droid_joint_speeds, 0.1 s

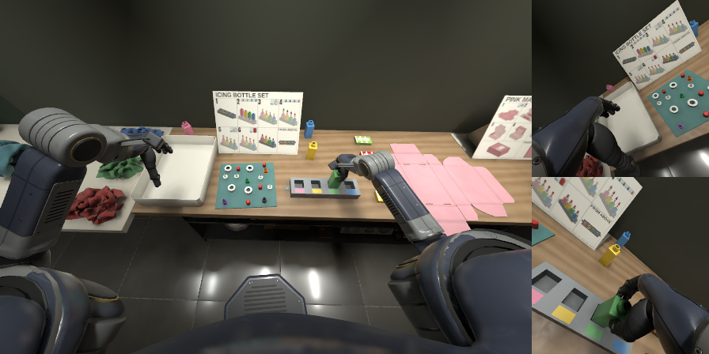R joints 77 45 -85 97 31 -64 23, 509 -335 119, 1 -3 -100, 99 -10 1, 35, tips 15 22 124, 23 72 125, 6 72 125, -10 43 56, -22 42 51. L joints 66 65 -60 122 55 -98 35, 441 262 319, 0 0 -100, -100 0 0, 96, tips 15 12 123, 21 -106 124, 4 -106 125, -13 -107 122, -28 -104 102. Torso joints 720. Base. Camera 106 -6 711, 57 -4 -82, -7 -100 0

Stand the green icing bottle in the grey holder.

[0.00, -0.05, -0.03, -0.07, -0.04, 0.08, -0.02, 0.79, 0.000, 0.000, 0.000, 0.000, 0.000, 0.000, 0.000, 0.000, 0.000, 0.000, 0.000, 0.000, 0.000, 0.000, 0.000, 0.00, 0.00, 0.00, 0.00, 0.00, 0.00, 0.00, 0.00, 0.000, 0.000, 0.000, 0.000, 0.000, 0.000, 0.000, 0.000, 0.000, 0.000, 0.000, 0.000, 0.000, 0.000, 0.000, 0.000, 0.000, 0.000, 0.00]
